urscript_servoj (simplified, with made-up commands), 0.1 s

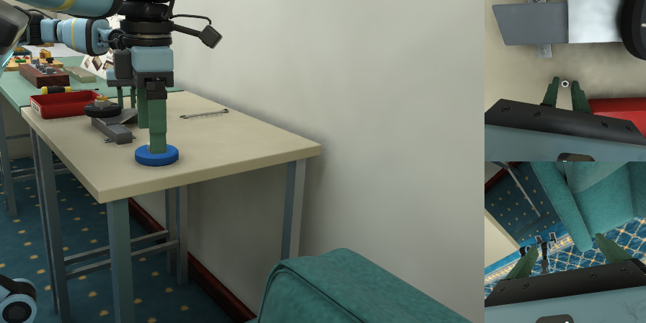R joints 21 117 21 118 118 -86 34, 394 -391 186, 0 0 -100, 0 -100 0, 110. L joints 120 79 -94 113 -91 87 125, 436 424 18, 0 0 -100, -100 -1 0, 24. Torso joints 365. Base. Camera 304 -1033 380, 31 88 -35, 95 -32 3
right: servoj([0.3677, 2.0463, 0.3609, 2.0628, 2.0677, -1.5011, 0.5992])
right: rq_move(0)
left: servoj([2.1019, 1.3734, -1.6358, 1.9746, -1.5942, 1.5161, 2.1792])
left: rq_move(199)
set_torso([0.365])
set_base([0.000, 0.000, 0.0000])

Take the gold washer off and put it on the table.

left: servoj([2.1465, 1.3747, -1.5853, 1.9758, -1.5497, 1.5986, 2.1788])
set_base([0.000, 0.000, -0.0002])
